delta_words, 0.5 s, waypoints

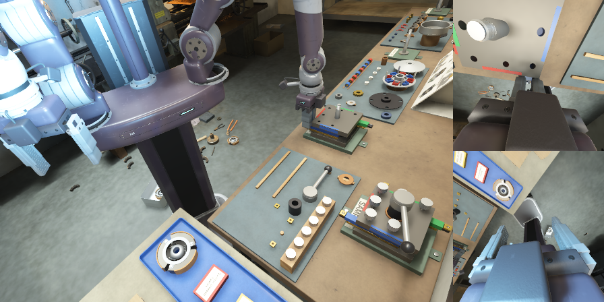R -350 283 339, 0 100 0, -99 0 -12, 94. L 192 555 707, 0 100 0, -66 0 -75, 16. Base. Camera 613, -11 67 74, 99 16 0

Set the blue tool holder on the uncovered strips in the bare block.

R right 0 tipaway 0 L right 0 tipaway 0 open 15 B500500500
